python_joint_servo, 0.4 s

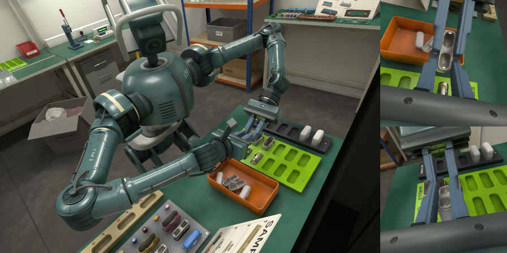R joints 91 48 -95 118 134 -25 130, 394 25 149, 1 93 -35, 100 -1 1, 17. L joints 111 54 -115 119 -34 33 -62, 394 46 129, -1 -85 -53, -100 2 -1, 21. Torso joints 265. Base. Camera 667 -430 643, -59 50 -63, 73 67 -15
right.servo_j([1.590, 0.833, -1.652, 2.065, 2.341, -0.435, 2.269])
right.gripper.move(0.017)
left.servo_j([1.932, 0.945, -2.006, 2.070, -0.587, 0.578, -1.080])
left.gripper.move(0.021)
torso.move(0.265)
base.move(0.000, 0.000, 0.000)

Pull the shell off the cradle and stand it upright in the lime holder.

right.servo_j([1.637, 0.813, -1.641, 2.064, 2.348, -0.435, 2.319])
right.gripper.move(0.000)
left.servo_j([1.901, 0.921, -2.019, 2.069, -0.609, 0.542, -1.087])
left.gripper.move(0.000)
